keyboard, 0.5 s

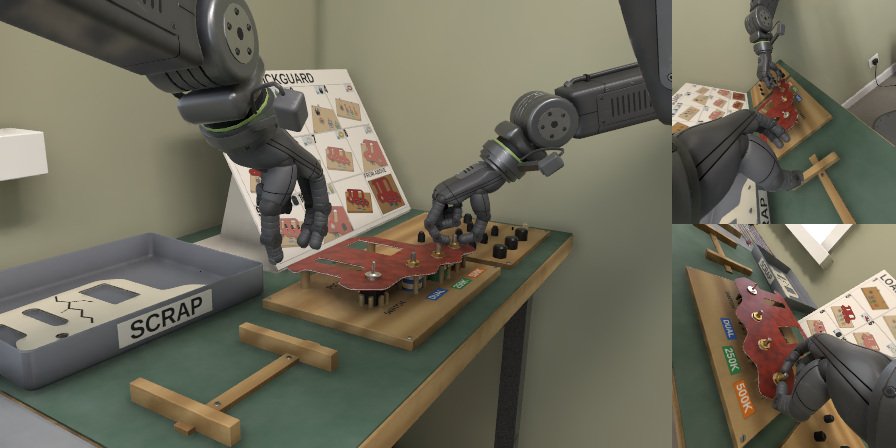R 159 242 778, -7 100 0, -100 -7 0, 5, tips 12 26 90, 16 50 92, 6 38 53, -8 36 48, -18 35 44. L -38 165 532, 0 100 0, -52 0 -85, 40, tips 13 -13 104, 20 -66 105, 6 -65 105, -8 -34 56, -18 -33 50. Base. Camera 273, 0 26 96, 100 -1 0

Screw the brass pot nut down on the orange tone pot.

R> z8 thumb -1 -9 1 index -1 12 1 middle 0 -1 2 ring 0 -1 2 little 0 1 1 L> x1
